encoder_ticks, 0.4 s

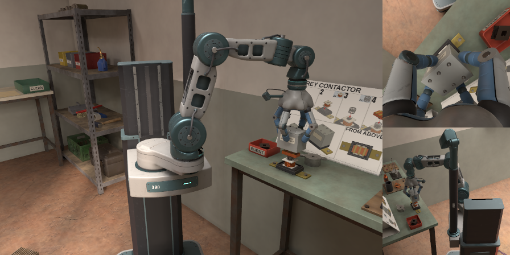R joints -34 -52 9 94 0 76 -31, 222 458 138, 0 0 -100, -45 89 0, 51, tips 0 -35 156, 46 0 157, 0 35 157, -44 0 157. Torso joints 529. Base. Camera 1093 -85 496, -93 20 -32, 22 98 -2
1657,1460,2156,3121,2048,2915,1698,51,0,-35,156,46,0,157,0,35,157,-44,0,157,529,0,0,2048

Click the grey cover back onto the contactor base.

1669,1444,2157,3161,2051,2866,1699,36,0,-7,143,3,0,138,0,-5,134,-1,0,137,529,0,0,2048
